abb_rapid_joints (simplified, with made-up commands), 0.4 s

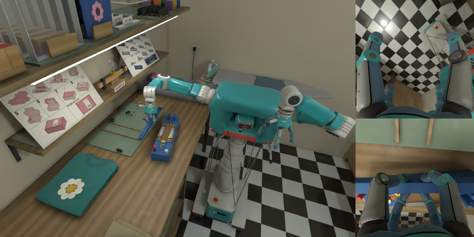R joints -39 87 54 113 -83 102 54, 260 -562 970, 0 0 -100, -75 66 0, 31, tips 0 -23 122, 23 0 123, 0 21 123, -21 0 122. L joints 107 47 -53 93 -66 115 -11, 399 131 1164, 1 0 -100, 0 -100 0, 126, tips 0 73 123, 73 0 123, 0 -73 123, -73 0 123. Torso joints 381. Base. Camera 1241 -85 1773, -78 -24 -58, -32 95 4
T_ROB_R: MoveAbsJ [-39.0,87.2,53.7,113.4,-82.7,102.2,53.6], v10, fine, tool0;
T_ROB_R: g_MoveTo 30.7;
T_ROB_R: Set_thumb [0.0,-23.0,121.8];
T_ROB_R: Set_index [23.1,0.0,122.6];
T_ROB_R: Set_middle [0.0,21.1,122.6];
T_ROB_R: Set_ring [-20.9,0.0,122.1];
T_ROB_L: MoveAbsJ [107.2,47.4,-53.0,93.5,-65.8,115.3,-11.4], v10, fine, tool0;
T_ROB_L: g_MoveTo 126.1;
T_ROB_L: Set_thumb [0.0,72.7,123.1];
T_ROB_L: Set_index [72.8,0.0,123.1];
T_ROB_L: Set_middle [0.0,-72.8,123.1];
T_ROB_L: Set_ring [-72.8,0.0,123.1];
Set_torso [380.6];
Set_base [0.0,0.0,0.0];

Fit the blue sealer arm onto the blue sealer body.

T_ROB_R: MoveAbsJ [-36.3,89.4,53.1,128.2,-77.0,100.0,66.4], v300, fine, tool0;
T_ROB_R: g_MoveTo 16.1;
T_ROB_R: Set_thumb [0.0,0.9,107.9];
T_ROB_R: Set_index [-13.9,1.0,97.6];
T_ROB_R: Set_middle [-1.0,-14.9,96.6];
T_ROB_R: Set_ring [13.1,2.0,98.1];
Set_base [0.2,0.0,0.0];
